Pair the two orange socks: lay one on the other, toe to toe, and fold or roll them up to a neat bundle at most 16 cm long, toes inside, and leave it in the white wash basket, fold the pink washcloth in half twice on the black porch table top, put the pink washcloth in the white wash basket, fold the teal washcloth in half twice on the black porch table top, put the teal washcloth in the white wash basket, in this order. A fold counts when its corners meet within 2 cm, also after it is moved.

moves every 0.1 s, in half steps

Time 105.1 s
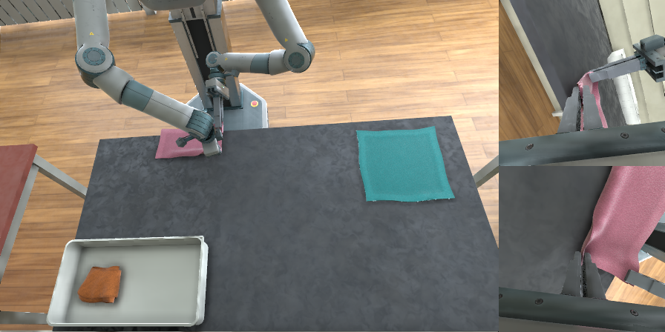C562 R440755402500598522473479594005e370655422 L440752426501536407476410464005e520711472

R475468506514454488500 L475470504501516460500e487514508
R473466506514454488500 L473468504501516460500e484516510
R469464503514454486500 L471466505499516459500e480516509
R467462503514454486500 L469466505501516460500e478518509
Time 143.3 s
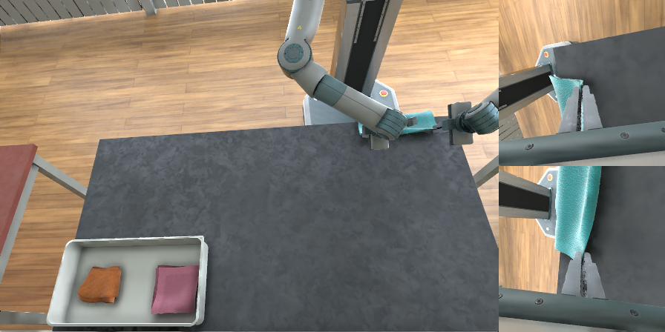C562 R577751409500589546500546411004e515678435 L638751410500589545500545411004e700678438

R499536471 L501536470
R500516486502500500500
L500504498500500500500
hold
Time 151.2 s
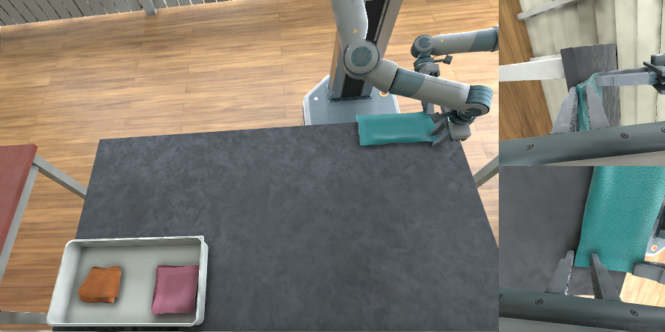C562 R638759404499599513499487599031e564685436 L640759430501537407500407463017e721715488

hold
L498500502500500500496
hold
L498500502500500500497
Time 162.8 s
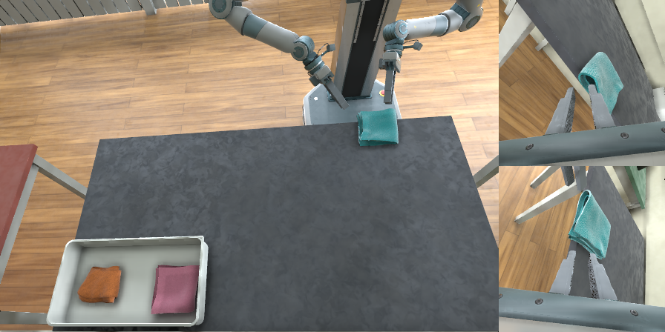C562 R563747437558559444508427432024e456690523 L605756445487550414459419459026e690737535

R533530524472498487500e565586620 L512504502505480543500
R544538530464496484500e577584620 L514504502505476554500
R546542530462496484500e578574604 L514504502505474558500
R535530522472496487500e557550570 L510504502503480543500
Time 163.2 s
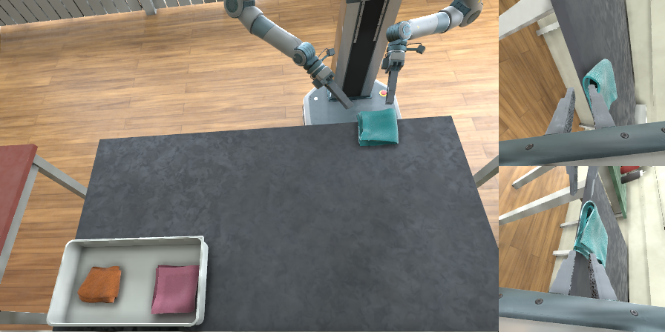C562 R569753441564543436502416446024e468704542 L606757445484549414489413453026e692736541

R518514513e531524536 L506500501502490523500
Re511508510
hold
L502500500
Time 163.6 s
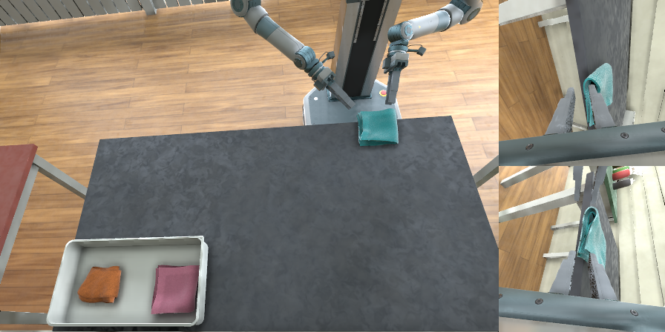C562 R571755443565537434500412452024e471707547 L607757445483548414500413451026e692736544

hold
hold
R504498501
R506500499 L506500501
hold
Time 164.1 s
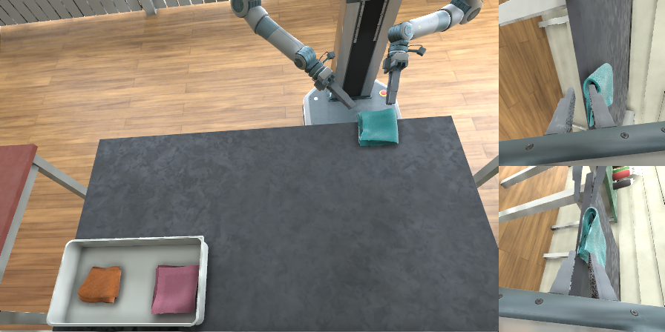C562 R571755443565537434500412452024e471707546 L607757445483548414500413451026e692736544

hold
hold
R502498502 L502498502
hold
R502498502500500502540 L502498502500500500540
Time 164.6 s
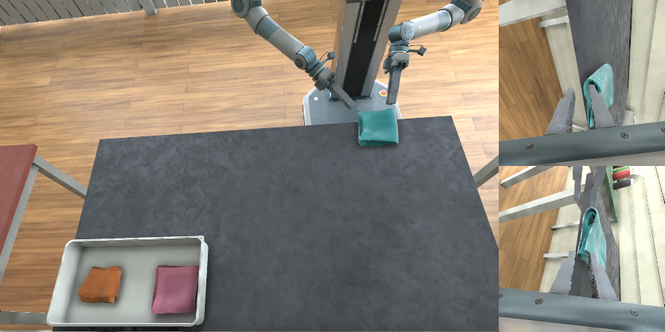C562 R572756443565537434500412452024e472707546 L607757445483548414500413451027e693736544

R502498502500500502540 L502498502500500500540
R502498502500500500540 L502498502500500500534
R502498500500500500517
hold
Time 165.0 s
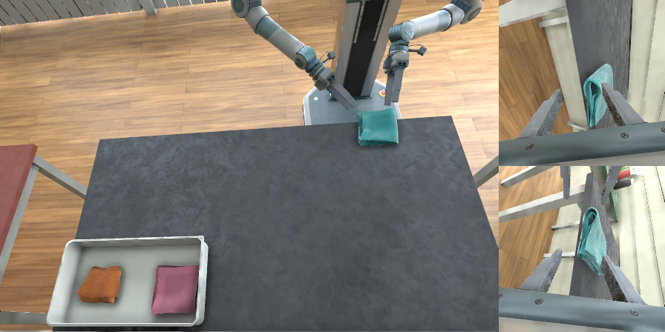C562 R572755443565537434501412452074e472707546 L608757445483548414500413451074e693736544

hold
hold
R509502495499500504500 L499500494
R519506485498500510500 L497502481
R531508475500500514500e542540493 L495502469
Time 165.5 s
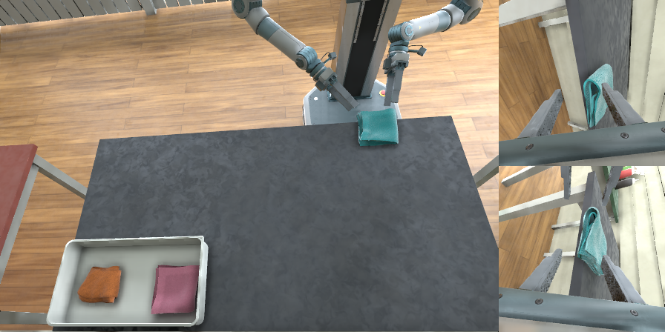C562 R572756442565538434502412452074e473708546 L607757444483548414500413451074e692736543

R536510469499500516500e554550493 L494502463
R536508465500500514500e562552492 L495502459
R536506465500500512500e562550490 L493504458
R536504465500500510500e565550488 L491502454
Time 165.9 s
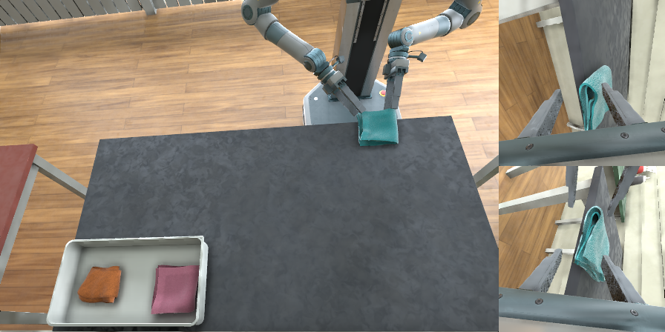C562 R578758436561543434510413452074e482717544 L606758437483548414500413451074e690737537

R536502465500502510500e567548489 L491502454
R529502472e556538491 L494500463
Re535524496 L498498477
R507498495500500502500
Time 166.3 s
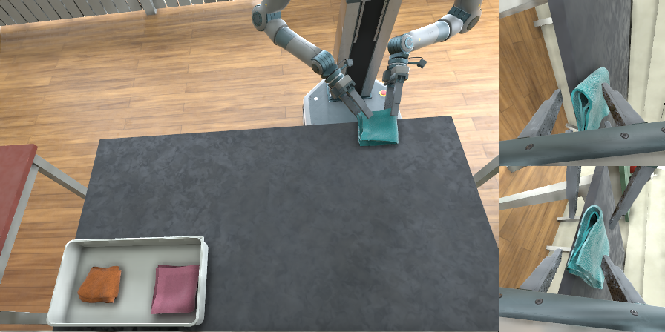C562 R583758431559546433513413452074e492723543 L605758430483548414500413451074e688738532

hold
hold
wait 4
R500500502
hold
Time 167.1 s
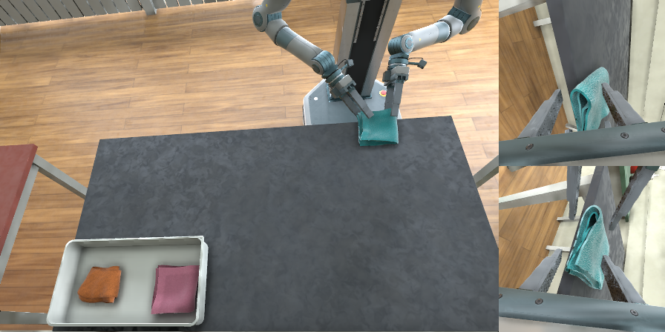C562 R583758431559546433513413452074e492724543 L605758430483548414500413451074e688738531

hold
hold
R502498500500500500492 L502500502500500500492
hold
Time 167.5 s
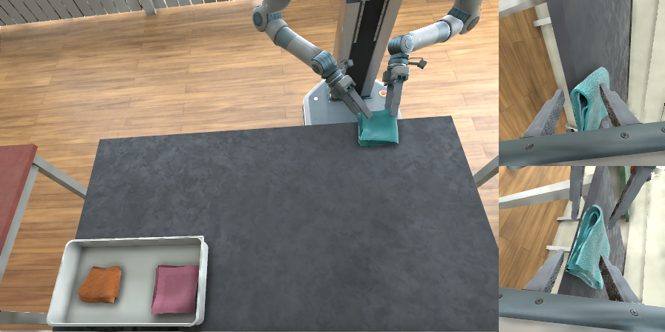C562 R583758431559546434513413452066e492723543 L605758430483548414500413451066e688738531

R502498502500500500492 L502500502500500500492
R502498502
R502498502500500500492 L500498502500500500492
hold
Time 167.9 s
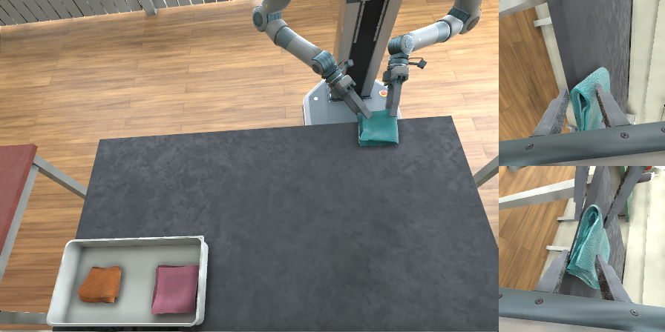C562 R583758431559546434513413452050e492724543 L605759430483548414500413451050e688738532

R500498502500500500492 L500498502498500502492
hold
R500498502500500500492 L502498500500500500492
L502498500
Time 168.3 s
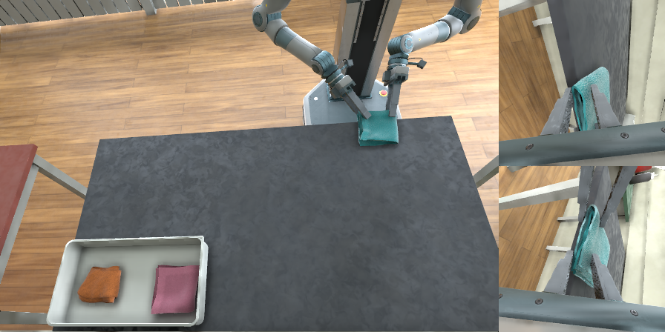C562 R583758431559546434513413452034e491723543 L605758430483548414500412452034e688738532

R502498500500500502492 L502498500500500500492
hold
R502498502500500500492 L502498502500500500492
L502498502500500500500
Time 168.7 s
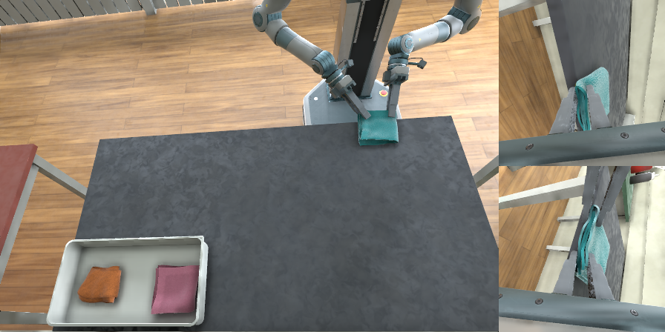C562 R583758431559546434513413452019e492724542 L605758430483548414500413452019e688738532

R502500502500500500492 L502500502500500500492
hold
R502502502500500502494 L502500502500500500494
hold
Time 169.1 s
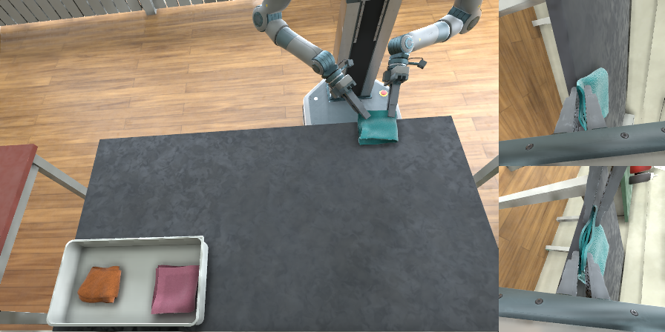C562 R583758431559546433513413452012e492724542 L605758430483547414500412452011e688738532

hold
hold
R500502502502500500495 L502502502500500500495
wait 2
R498460489506502501500e515508494 L504458490506498499500
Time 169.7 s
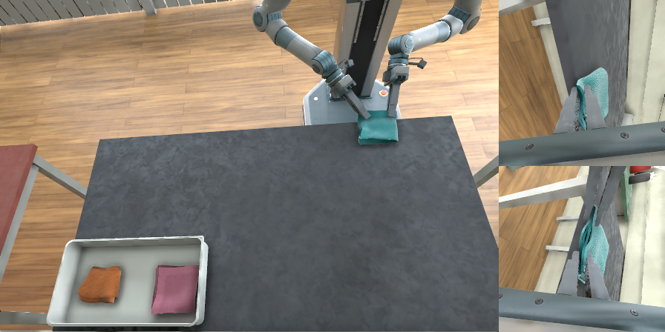C562 R583758430559546433513413452011e492724542 L605758430483547413500412452011e688738532

R496418473510506502500e522516475 L506416477511496498500
R496386451514510502500 L506384454515496496500
R497380435514512502500 L506380438517494495500e441502389
R497384420516514501500 L505386422517494495500
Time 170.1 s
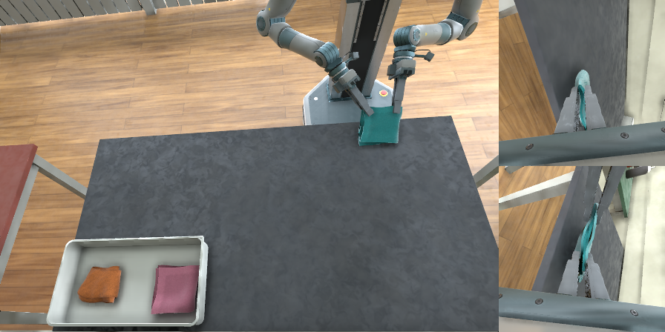C562 R583743424556551434512417446011e496727535 L605743424485553417500416446010e683738521

R496388412516514501500 L504390414519494495500
R497392406516514503500 L505394408519494495500
R498394404516514503500 L506394406517494495500
R498398400514514502500 L506398404515492496500
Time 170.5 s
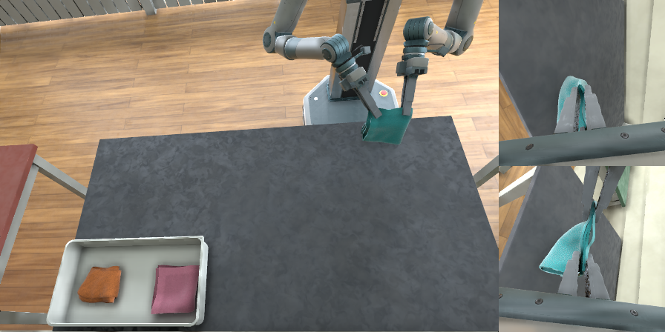C562 R583728411552556436508422439011e502729511 L605728411487561422499421439010e670735498

R499400398514514502500 L507400400515492496500
R499402396514512502500 L505402397515492496500
R499402396514512502500e547448338 L505402395515494496500
R499402394514512502500e550438346 L505404395515494496500
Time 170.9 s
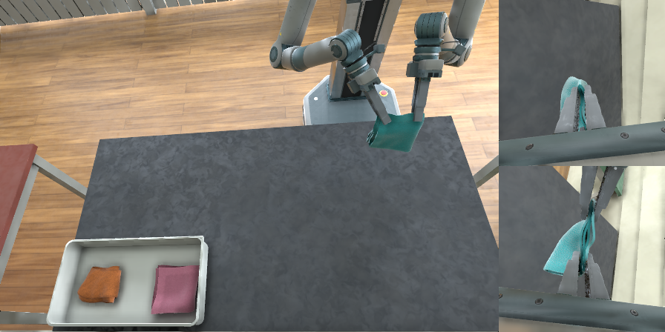C562 R583710392547562438505428431011e509723483 L605711392492569428500427431010e659725475

R500406401512512500500 L506408402515494496500
R500430429510510502500 L505432432
L504460464
hold
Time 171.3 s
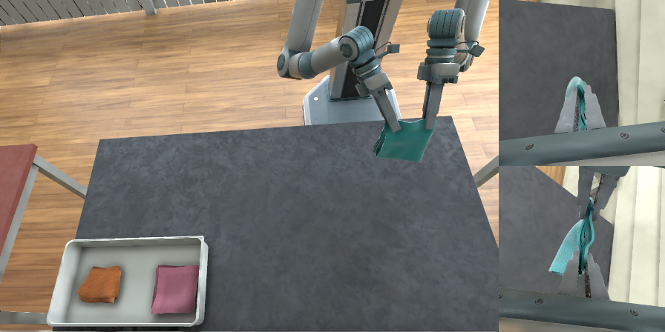C562 R583699379544566440502432427011e515714465 L605699379494573432500432427010e652713460

hold
hold
hold
hold
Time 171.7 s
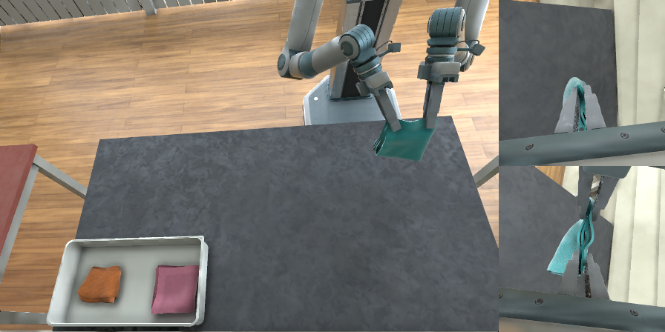C562 R583698379544566439501432427011e515714465 L605698379494573432500432427010e652713460

hold
hold
hold
hold
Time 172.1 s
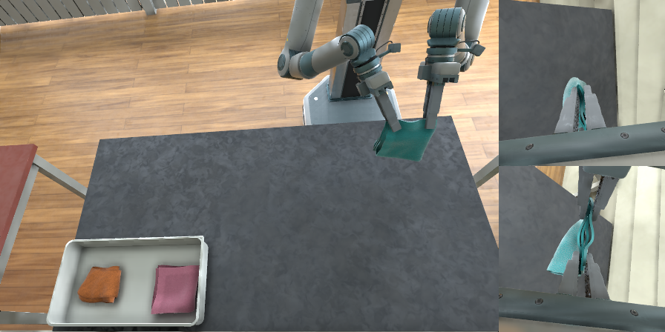C562 R583698379544566439501432427011e515714465 L605698379494573432500432427010e652713460

hold
hold
hold
B500499500
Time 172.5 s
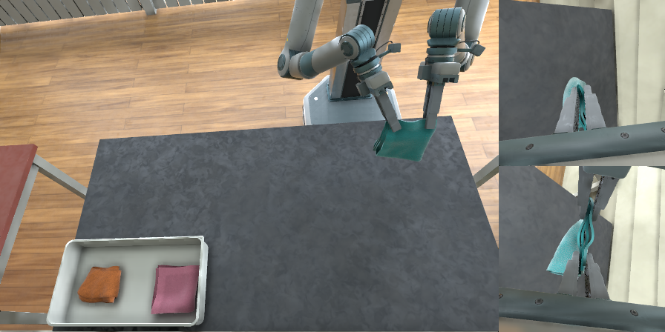C562 R583698379544566439501432427011e515714465 L605698379494573432500432427010e652713460

B501496500
B502491500
R496498499 B503486500
B505480500
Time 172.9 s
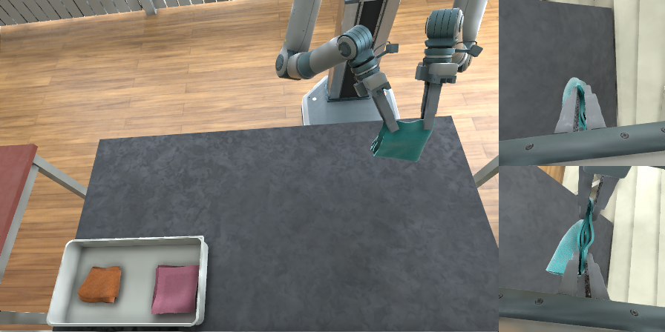C562 R581698378543567439501432427011e512714464 L602698378494573432500432427010e649713459

B506475499
B507469499
B508465499
B509460500
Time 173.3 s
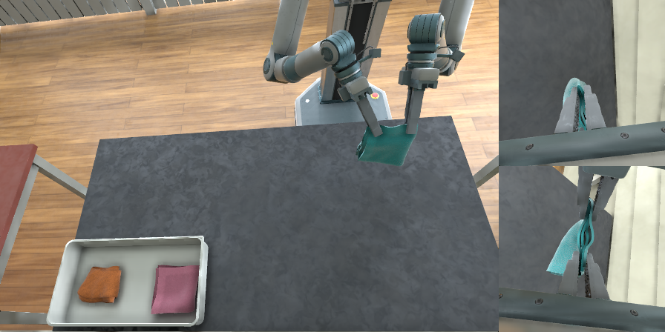C562 R568698375543566439501432427011e500714461 L590698375494573432500432427010e637713456

B510456499
B511451499
B513447499
B513443499
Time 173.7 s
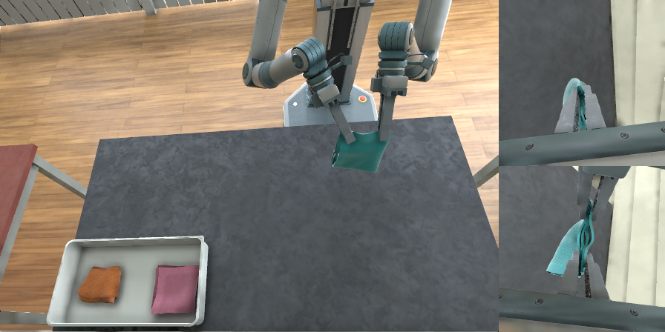C562 R551698371543566439501432427011e480714457 L572698371494573432500432427010e617713451

B514440499
B515437499
L504498503 B516434499
B516431498
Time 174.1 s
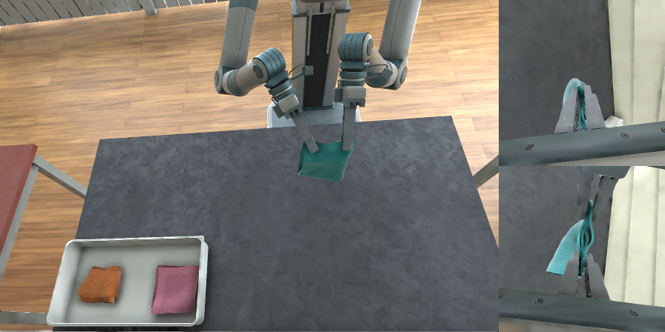C562 R525698365543566439501432427011e454714451 L546698365494573432500432427010e590713444

B516429498
B516427499
B517426499
B517425499
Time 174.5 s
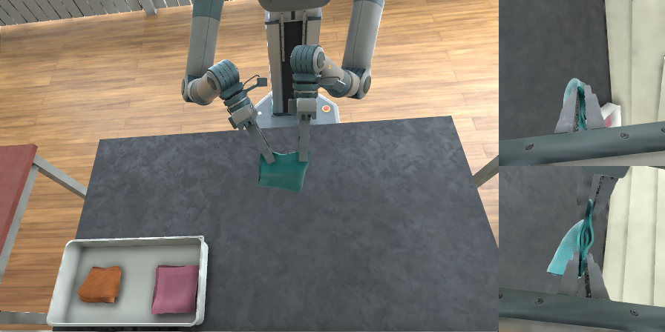C562 R490698357543566439501432427011e423714444 L512698357493573432500432427010e560713437

B518424498
B518424499
B518424499
B517425499
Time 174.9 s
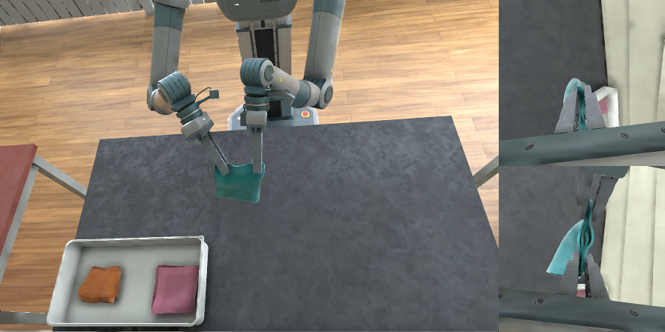C562 R458698350543566439500432427011e391714437 L479698349493573432499432427010e528713430

B517425498
B516427498
B516429498
B516431499
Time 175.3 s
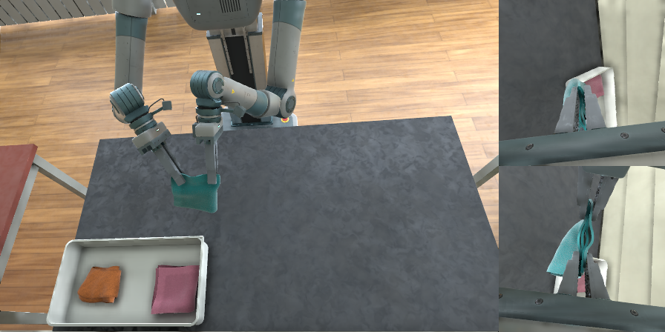C562 R426698343543566439500432427011e360714431 L448698343493573432499432427010e497713423

B516433499
B515436499
B514439499
B513443499
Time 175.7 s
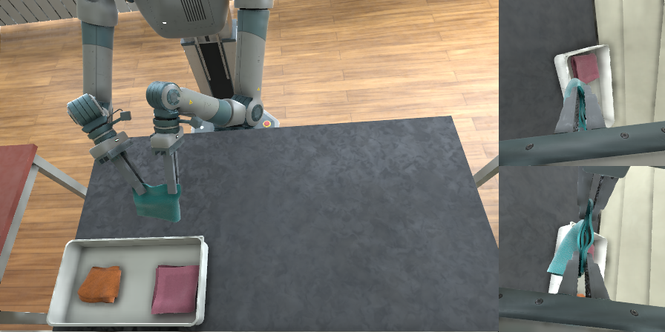C562 R398698337542566438500432427011e333714425 L420698336493573432499432427010e470713416

B512446499
B511450499
B511455499
B510460499
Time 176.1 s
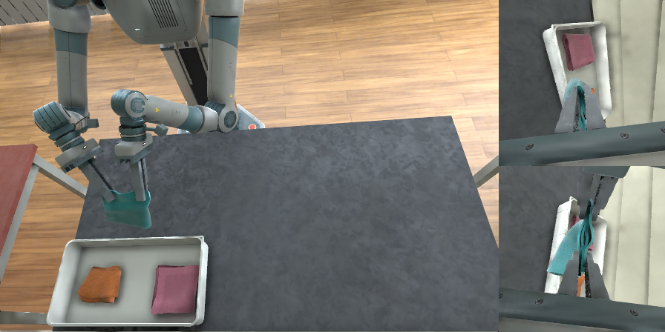C562 R379698333542566438500432427011e311714420 L401698332492573432498432427010e448713412

B509464499
B507468500
B506474500
B504479500
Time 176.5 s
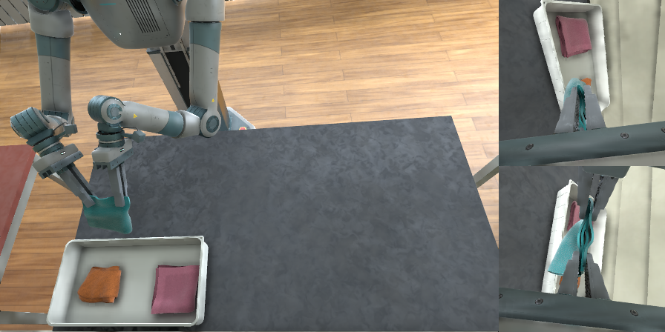C562 R364698330542566438499432427011e298714417 L386698329492573432498432427010e435713409

B503485499
B502490500
hold
hold
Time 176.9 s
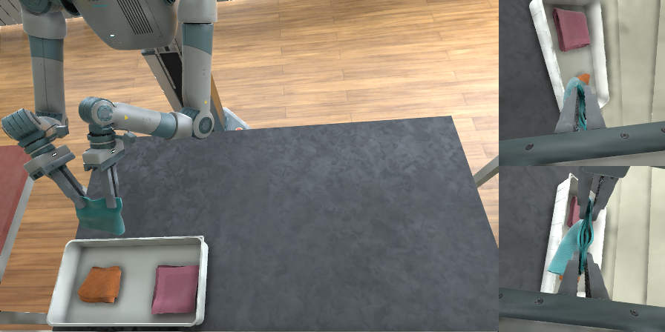C562 R358698329542566438499432427011e293714417 L380698328492573432498432427010e430713408

hold
hold
hold
hold
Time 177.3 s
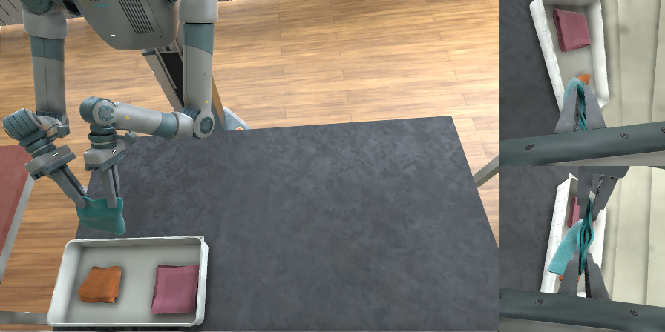C562 R359698329542566438499432427011e293714417 L381698328492573432498432427010e430713408

hold
hold
hold
R513498458500500500500 L513498460
R525498413 L524498415
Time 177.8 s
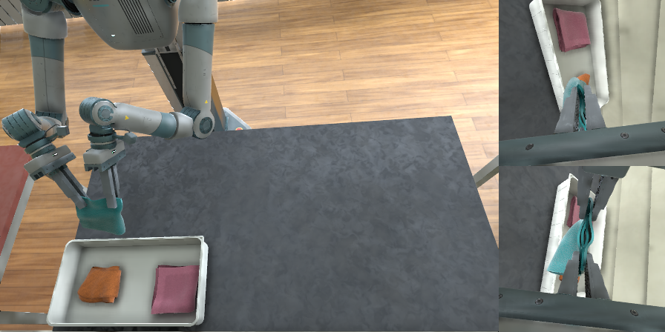C562 R359698328542566438499432427011e293713416 L381698327492573432498432427010e430713407

R533498376e548458431 L537498376500498500500
R537498362e555454426 L541498363
R537496362498500500500e559450427 L543496363498498502500
R535494364e557442426 L540494367
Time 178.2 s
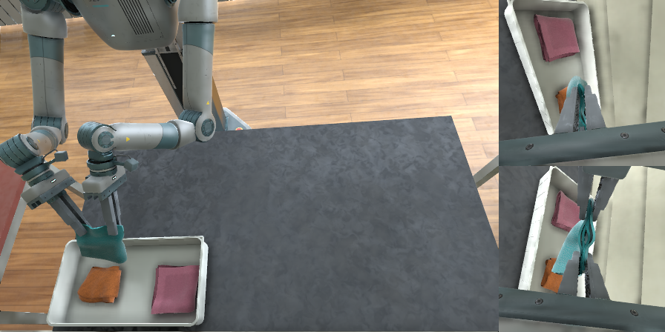C562 R365698306543567439500433426011e301706404 L386699306493574433499432426010e433705399

R534494366e559436427 L540494367498496500500
R535496364e561428427 L540496367
R535498362498500502500e565420428 L541498365
R531506365e566416430 L538506368
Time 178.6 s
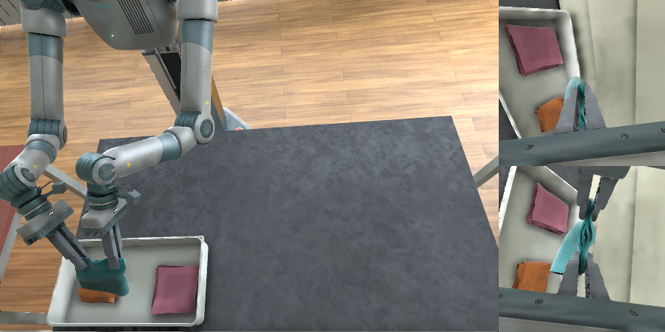C562 R370698287543567439500432426011e311695393 L391698286494573432499432426010e435694390

R523530384e562430445 L531528386498498502500
R513558407e553450464 L521556408
R506582428e546466477 L512580429
R500594441e541472483 L508594442498498500500
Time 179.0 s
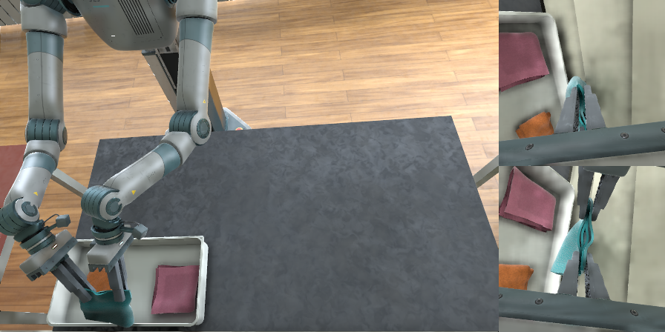C562 R374706266544566439501432427011e320686385 L396706266494573432500432427010e434686385

R497602455e538478488 L505600456
R497604471e536488492 L505602472
R496602497 L504598499
R496596524502502500500 L504592525502498500500
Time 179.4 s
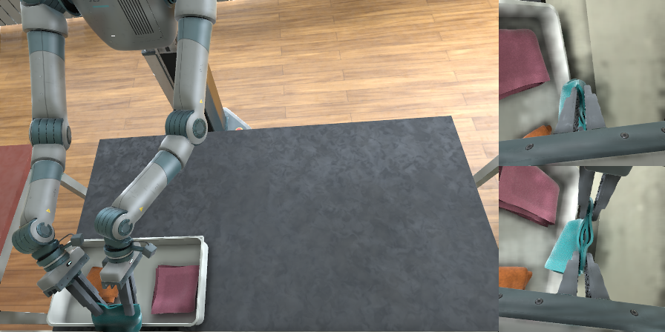C562 R374721260544566439501432427011e325685385 L396720260494573432500432427010e432686385

R496590548508502501500 L502586549508498499500
R496582562514502500500 L502580563516500499500
R496578572522502502500 L502574571522500500500
R495574576526500500500 L504570576528500501500
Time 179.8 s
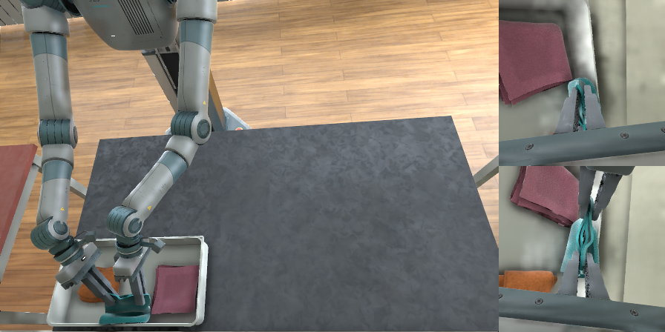C562 R374737268543570443501436423011e323693390 L396736269494577437500437423010e433694390

R497566577534500502500 L504560576535500500500
R496556574540500501500e511492496 L504552574541500499500
R497544568536502502500e511494496 L503540569536500500500
R496534560526502502500e506504503 L502530561526498500500
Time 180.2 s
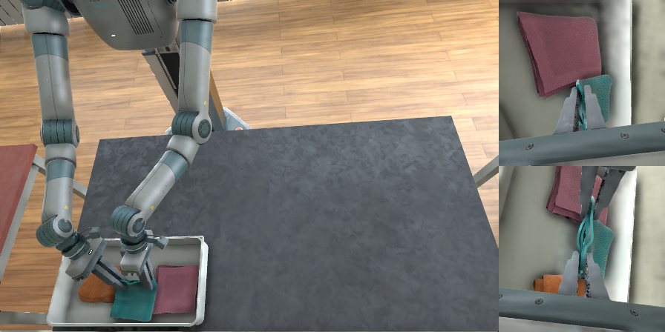C562 R374746279544578456501450413011e322695392 L396745279494587451500451413010e433695391

R497522542e501510506 L503518543
R496510524506500501500
hold
hold
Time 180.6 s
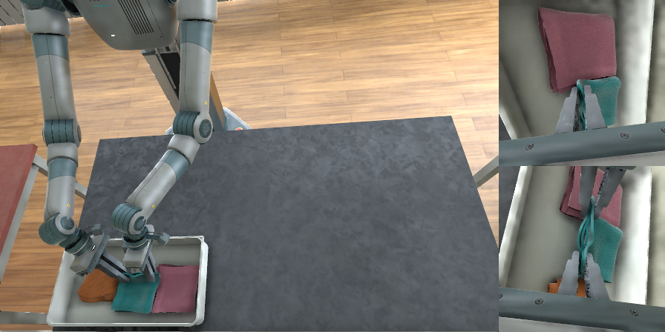C562 R374750285543582462501458409011e322698393 L395748285494590458501458409010e433697392

hold
hold
hold
hold
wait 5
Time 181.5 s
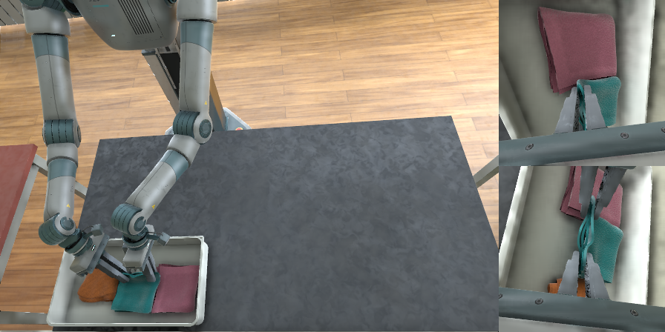C562 R374750285544582462501458409011e322698393 L396748285494591458501458409010e433697392

R497498504502502502531 L504496503500500498532
hold
hold
R500498502500500500500
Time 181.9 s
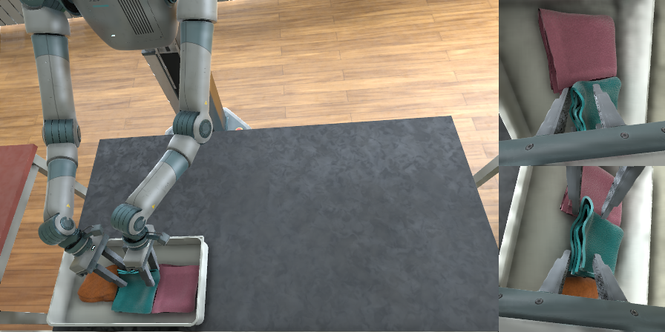C562 R373750285543582463501458409042e322697393 L396748285494591458501458409042e433697392

R500488502 L500486502
R500458502 L500458502
R501428504 L499428504
R503406509 L500410510
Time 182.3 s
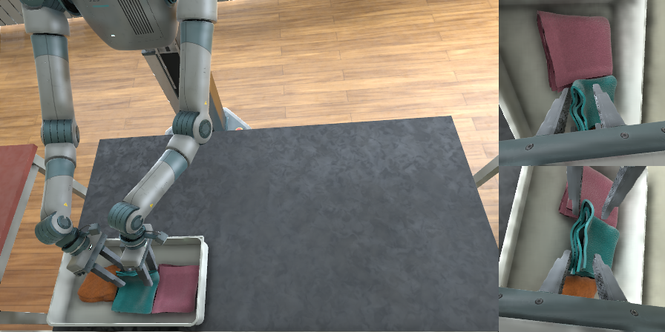C562 R373745285543582463500458409042e321697393 L396743285494591458501458409042e433696391

R498402524e483490493 L502408525
R488400547e470508507 L506412548
R470408570e456522523 L511420569
R447418585e438530532 L516426584
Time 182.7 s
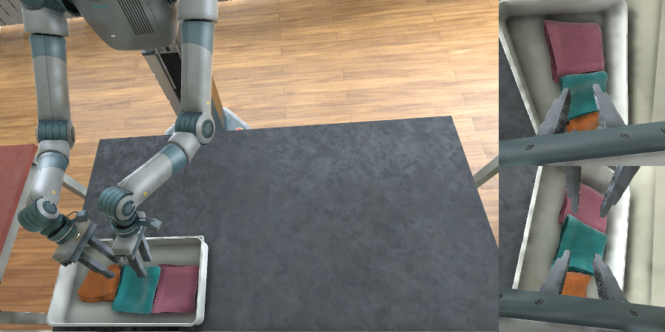C562 R373731289543582462500458409042e315698394 L396730290494591458501458409042e435697392

R428432589e427530538 L522432589
R418440590e422526540 L526436587
R414444589e420520541 L528438588
R412446591e422516542 L528436586
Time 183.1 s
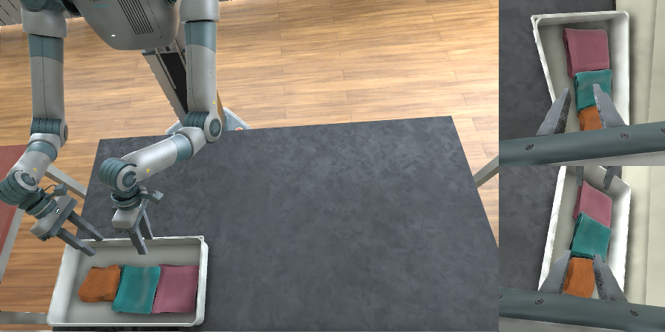C562 R361720304543582462500458409042e303703401 L400719304494590457501457410042e440703396

R422452580 L526444577
R448468554 L518462552
hold
hold
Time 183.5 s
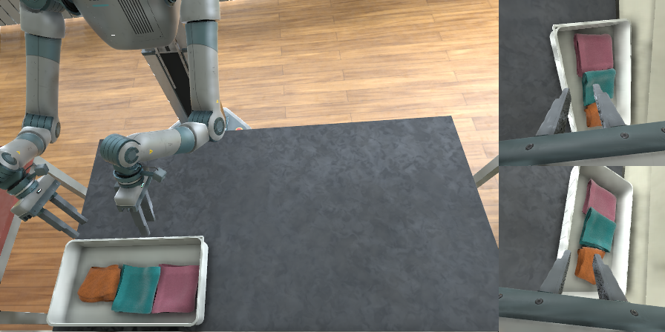C562 R349712316543582462500458409042e294705406 L403710315494590458501458409042e442705398

hold
L502498502
hold
hold
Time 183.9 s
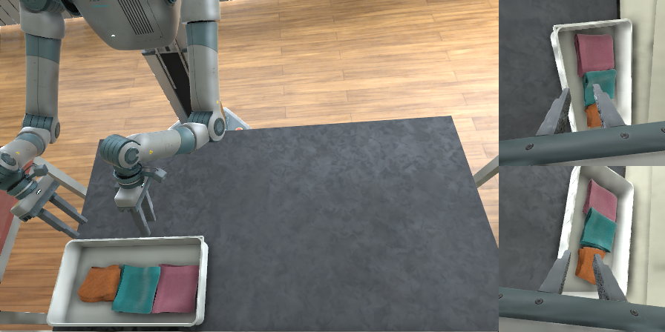C562 R349713315543582463501458409042e293704406 L403710315494591458501458409042e442705398

R501496504
R501496504 L499496504
hold
hold
hold
